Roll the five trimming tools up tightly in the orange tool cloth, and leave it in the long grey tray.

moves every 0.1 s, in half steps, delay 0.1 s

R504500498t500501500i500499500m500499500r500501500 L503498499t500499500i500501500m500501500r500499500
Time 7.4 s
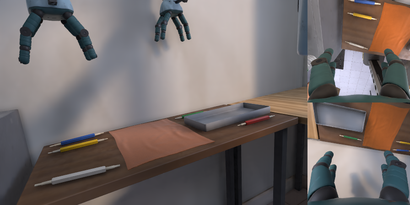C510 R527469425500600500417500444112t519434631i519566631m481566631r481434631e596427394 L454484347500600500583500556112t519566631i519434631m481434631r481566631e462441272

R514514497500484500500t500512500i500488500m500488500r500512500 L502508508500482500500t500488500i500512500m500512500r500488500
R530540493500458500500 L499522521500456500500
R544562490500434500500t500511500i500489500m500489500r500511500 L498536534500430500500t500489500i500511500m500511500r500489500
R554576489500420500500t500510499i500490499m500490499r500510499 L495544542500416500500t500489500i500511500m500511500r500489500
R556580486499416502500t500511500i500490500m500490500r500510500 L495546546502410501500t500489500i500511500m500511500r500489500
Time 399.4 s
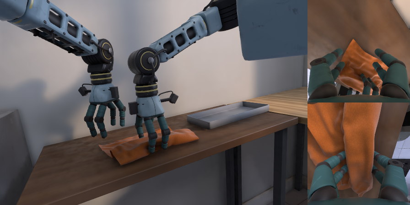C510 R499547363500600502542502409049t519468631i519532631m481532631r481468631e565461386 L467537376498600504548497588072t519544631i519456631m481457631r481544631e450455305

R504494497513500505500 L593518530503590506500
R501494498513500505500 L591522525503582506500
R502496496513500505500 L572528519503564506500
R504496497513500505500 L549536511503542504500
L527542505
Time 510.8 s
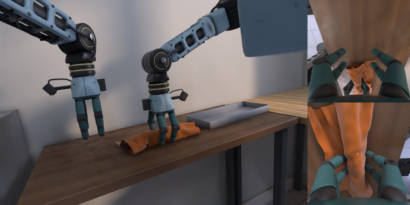C510 R507548372500600500537500407030t519476631i519522631m481522631r481476631e573460393 L461531357500600500466500594059t519538631i519462631m481462632r481538632e445453285

R503500499
R503498499
R503496499m500493499
R503494499
R503492499t500504500i500495499r500506499
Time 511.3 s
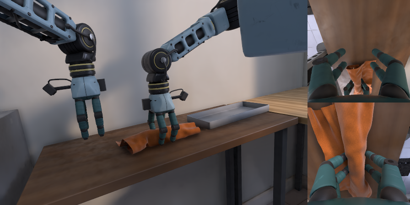C510 R507548372500600500537500407028t519477631i519521631m481521631r481477631e573460393 L461531357500600500466500594059t519538631i519462631m481462632r481538632e445453285

R503490499
R503490499t500504499i500495498m500494498
R503492499t500504499i500494499m500494499r500506499
Rt500504499
Ri500495499
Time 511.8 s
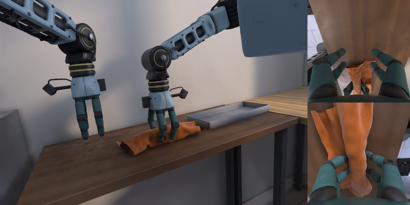C510 R507546372500600500537500407023t519480630i519519630m481518630r481480630e573459394 L461531357500600500466500594059t519538631i519462631m481462632r481538632e445453285

Ri500495499m500496499r500505499
Rt500503500m500495499
hold
Ri500495499r500505499
Rt500503499m500495498
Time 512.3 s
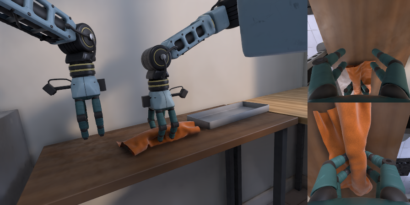C510 R507546372500600500537500407019t519482631i519517630m481516631r481481630e573458394 L461531357500600500466500594059t519538631i519462631m481462632r481538632e445453285

Ri500494498r500506499
hold
Rt500503499
hold
hold
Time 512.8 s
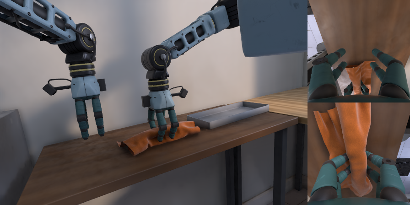C510 R507546372500600500537500407018t519482630i519516630m481516630r481482631e573458394 L461531357500600500466500594059t519538631i519462631m481462632r481538632e445453285

hold
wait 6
R503492499i500495499m500495499
R503484499m500496499r500505499
R503476499t500502500i500496499
R503470499r500504499
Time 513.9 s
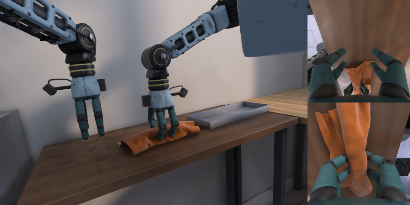C510 R507545372500600500537500407017t519483630i519515630m481515630r481483631e573458394 L461531357500600500466500594059t519538631i519462631m481462632r481538632e445453285

R503464499
R504460497
R505456498
R507452499
R507450499t500502499
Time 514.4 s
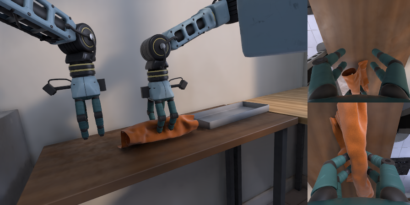C510 R507538371500600500537500407016t518483631i519515630m481515630r481483631e575454394 L461531357500600500466500594059t519538631i519462631m481462632r481538632e445453285

R505452498
R505464498
hold
Rt500502500
hold
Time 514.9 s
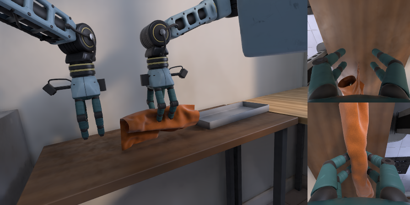C510 R508530371500600500537500407016t519483630i519515630m481515630r481483631e577450395 L461531357500600500466500594059t519538631i519462631m481462632r481538632e445453285

hold
hold
Rm500496499
hold
hold
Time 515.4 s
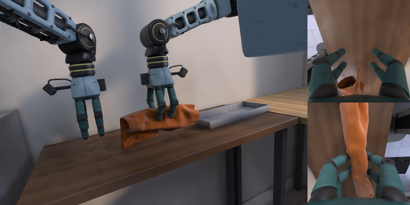C510 R508530371500600500537500407016t518483631i519515630m481515630r481483631e577450395 L461531357500600500466500594059t519538631i519462631m481462632r481538632e445453285

Ri500497499
hold
Rt500503499
hold
hold
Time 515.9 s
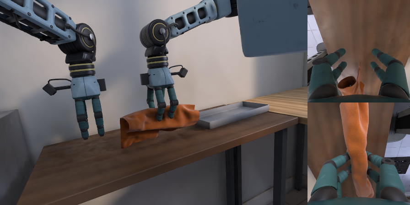C510 R508530371500600500537500407016t519483631i519515630m481515630r481483631e577450395 L461531357500600500466500594059t519538631i519462631m481462632r481538632e445453285

hold
hold
hold
hold
hold
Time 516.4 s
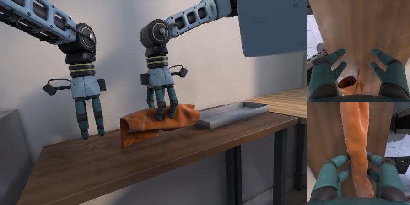C510 R508530371500600500537500407016t519483631i519515630m481515630r481483631e577450395 L461531357500600500466500594059t519538631i519462631m481462632r481538632e445453285

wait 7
R526496503
R549494506
R570492509
R580492512500498500500
R585492515
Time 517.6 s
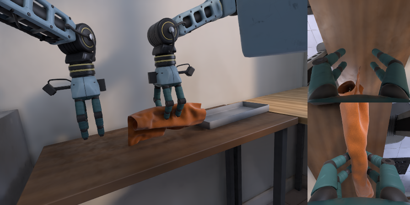C510 R515530372500600500537500407016t519483631i519515630m481515630r481483631e581449398 L461531357500600500466500594059t519538631i519462631m481462632r481538632e445453285

R588494519e575478525
R592496523
R595498527498498499500
R597498531
R599500531
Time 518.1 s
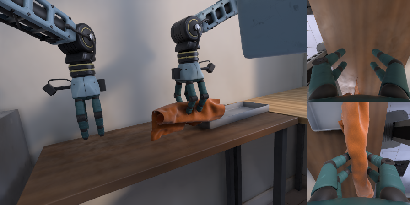C510 R530529376499600500538501408016t519483631i519515630m481515630r481483631e596445403 L461531357500600500466500594059t519538631i519462631m481462632r481538632e445453285

R601500532501498498500
R601500532501498498500
R601500532501496498500
R598500533e602498492
R599502531
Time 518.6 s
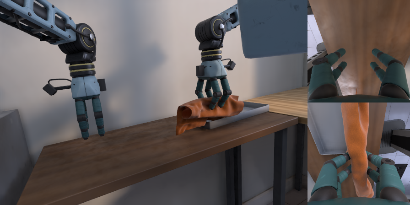C510 R550529384499600500540501408016t519483631i519515630m481515630r481483631e616444405 L461531357500600500466500594059t519538631i519462631m481462632r481538632e445453285

R598502533
R599502531499498497500
R599500531e618538464
R599500531e621554454
R598502533501498498500
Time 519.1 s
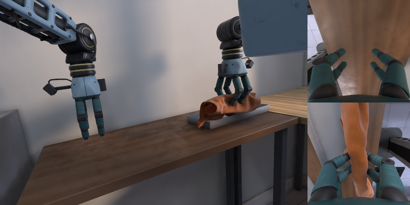C510 R569529391499600500541500409016t519483631i519515630m481515630r481483631e638446402 L461531357500600500466500594059t519538631i519462631m481462632r481538632e445453285

R585508537501498498500
R566514541
R537518541
R514522537
R497522535
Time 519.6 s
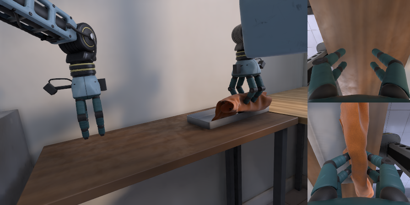C510 R582532398499600500542500409016t519483631i519515630m481515630r481483631e656455393 L461530357500600500466500594059t519538631i519462631m481462632r481538632e445453285

R491520534
R487518532
R486516533
R485518531
R486520529
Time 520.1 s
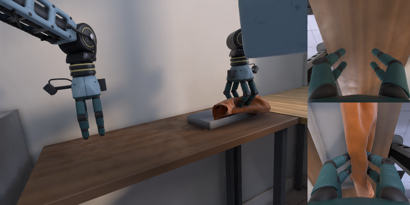C510 R580536405500600500542500409015t519483631i519515630m481515630r481483631e652455395 L461530357500600500466500594059t519538631i519462631m481462632r481538632e445453285

R486522529
R487520527
R487520527
R488520526
R492514519
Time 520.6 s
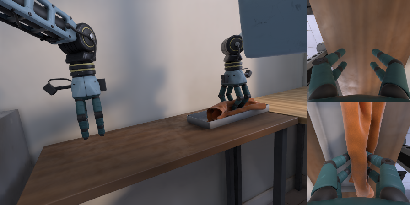C510 R577540411500600499542499409015t519483631i519514630m481514630r481482631e647455398 L461530357500600500466500594059t519538631i519462631m481462632r481538632e445453285

R497506510
hold
R500498500
hold
hold
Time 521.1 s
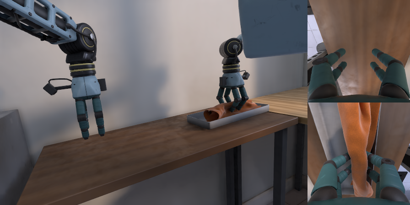C510 R577541413500600500542500409015t518483631i519515630m481515630r481482631e646456399 L461530357500600500466500594059t519538631i519462631m481462632r481538632e445453285

hold
hold
R499498497
hold
hold
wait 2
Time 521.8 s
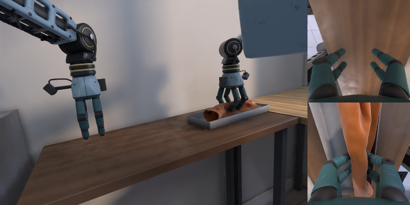C510 R576541413500600500542500409015t518483631i519515630m481515630r481482631e645456399 L461530357500600500466500594059t519538631i519462631m481462632r481538632e445453285

hold
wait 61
R496498507
R492498514
R488500523
R487500525
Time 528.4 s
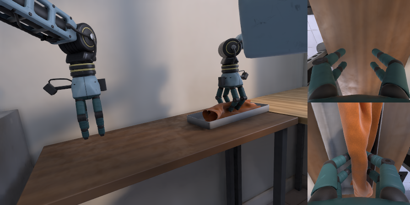C510 R576541414500600500542500409015t518483631i519515630m481515630r481482631e645456400 L461530357500600500466500594059t519538631i519462631m481462632r481538632e445453285

R487500525
R489502524
R493508517
R496514507e485498507
R499514502t500501500i500499500m500499500r500502499
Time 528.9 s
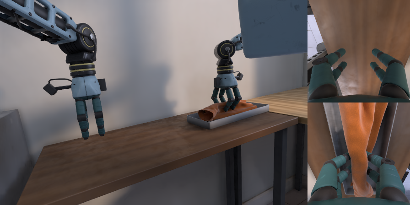C510 R573542419500600500542500409015t518483631i519515630m481515630r481482631e641456401 L461530357500600500466500594059t519538631i519462631m481462632r481538632e445453285

R502510496t500497501i500504501m500504501r500499500
R503508495t500495500i500507501m500506501r500496500
R503506495t500495500i500507501m500507500
R503508495t500497500m500507501
R503510495t500495500i500507500m500511501r500494500
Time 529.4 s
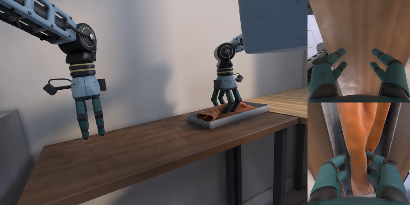C510 R573544419500600500542500409026t519479631i519520631m481518630r481479631e640456402 L461531357500600500466500594059t519538631i519462631m481462632r481538632e445452286

Rt500495500i500507500m500513501
R505512496i500508500m500514501
R505512496i500508501m500513502
R505514496m500512502
R505514496i500506501
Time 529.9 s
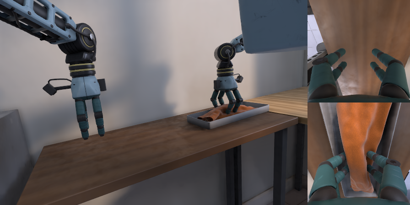C510 R573544418499600499542500409037t519473631i519526630m481525629r481474631e640456402 L461531357500600500466500594059t519538631i519462631m481462632r481538632e445452286

R505516496t500495500i500511501m500516502r500495500
Ri500511501m500516502
Ri500511501m500516503
R506516497i500510501m500512503
Rm500504502
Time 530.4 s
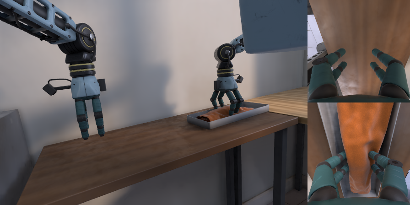C510 R573545418500600499542499409045t518469631i519530630m481541631r481469631e640456402 L461531357500600500466500594059t519538631i519462631m481462632r481538632e445452286

Rt500503500i500499501m500496500r500504500
R505510496i500496500m500490499r500506499
Ri500496500m500489499
Rt500502499i500497500
hold
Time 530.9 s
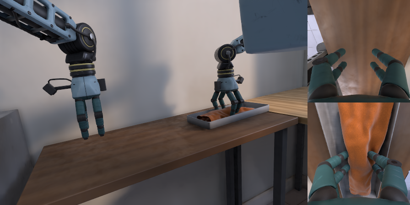C510 R573545417500600499542499409040t519471631i519527630m481542631r481470631e640456402 L461530357500600500466500594059t519538631i519462631m481462632r481538632e445452286

Rt500501500i500500501m500493500r500504500
Rm500494500r500503500
Ri500501501
Rt500501500m500495501r500503500
Ri500502501
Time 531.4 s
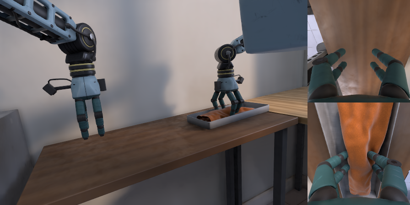C510 R573545417500600499542499409040t519471631i519526630m481541630r481470631e640456402 L461530357500600500466500594059t519538631i519462631m481462632r481538632e445452286

Rr500503500
Rm500495500r500502500
Rt500501500
hold
hold
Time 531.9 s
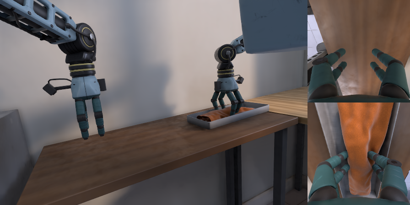C510 R573545417500600499542499409040t519470631i519527630m481542631r481469631e640456402 L461530357500600500466500594059t519538631i519462631m481462632r481538632e445452286

Rt500501500
hold
hold
Ri500502501
hold
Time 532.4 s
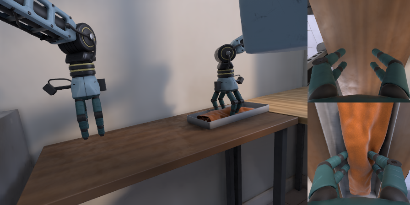C510 R573545417500600499542499409040t519470631i519527630m481542630r481469631e640456402 L461530357500600500466500594059t519538631i519462631m481462632r481538632e445452286

hold
hold
hold
hold
hold
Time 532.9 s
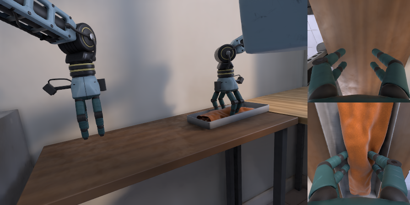C510 R573545417500600499542499409040t519470631i519527630m481542630r481469631e640456402 L461530357500600500466500594059t519538631i519462631m481462632r481538632e445452286

hold
hold
hold
hold
hold
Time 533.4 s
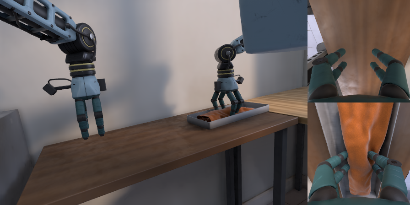C510 R573545417500600499542499409040t519470631i519527630m481542630r481469631e640456402 L461530357500600500466500594059t519538631i519462631m481462632r481538632e445452286

hold
Rm500496501
hold
hold
hold
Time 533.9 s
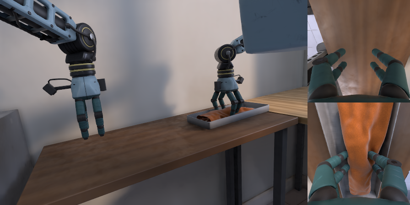C510 R573545417500600499542499409040t519470631i519527630m481542631r481469631e640456402 L461530357500600500466500594059t519538631i519462631m481462632r481538632e445452286

hold
hold
hold
hold
Rm500495500
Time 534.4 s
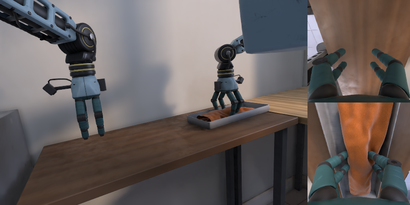C510 R573545417500600499542499409040t519470631i519527630m481542631r481469631e640456402 L461530357500600500466500594059t519538631i519462631m481462632r481538632e445452286

hold
hold
hold
hold
hold
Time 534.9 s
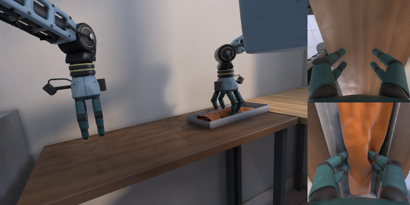C510 R573545417500600499542499409040t519470631i519527630m481542631r481469631e640456402 L461530357500600500466500594059t519538631i519462631m481462632r481538632e445452286

hold
R504506497t500499500i500503502r500501500
R504504497t500496500i500507502r500497500
R504500497t500493500i500510501r500494500
R504498497t500493500i500511501m500496501r500493500
R504496497502498501500i500513501
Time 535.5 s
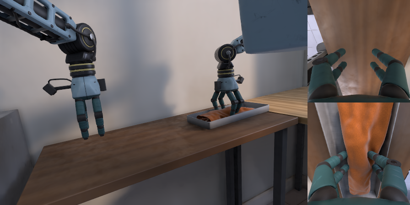C510 R573545417500600499542499409045t518467631i519527630m481541631r481467631e640456402 L461531357500600500466500594059t519538631i519462631m481462632r481538632e445452286

R504494497t500496500i500516501m500497501r500495500
R504486497t500497500i500518500m500497500
R503476495i500518500
R503464495i500515500m500496500
R503454495i500504500m500499500
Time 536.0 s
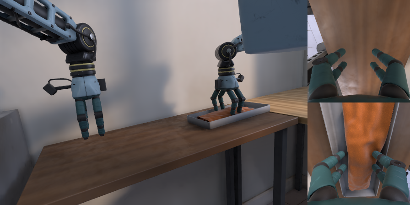C510 R574543417500600500543500410066t518460631i519542631m481540631r481460631e641456401 L461530357500600500466500594059t519538631i519462631m481462632r481538632e445452286

R504444493i500496500
R504442493i500493500m500501500
R504456493i500494500
R502474496i500496500
hold
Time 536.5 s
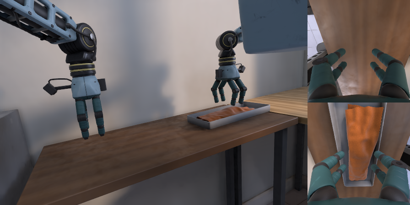C510 R574534416500600500543500410066t518460631i519542631m481539631r481460631e645453400 L461530357500600500466500594059t519538631i519462631m481462632r481538632e445452286

hold
R501498498
hold
R504498497t500494500i500506500m500507500r500494500
R517500502t500492500i500508500m500509500r500492500
R533500507500502500500i500507500
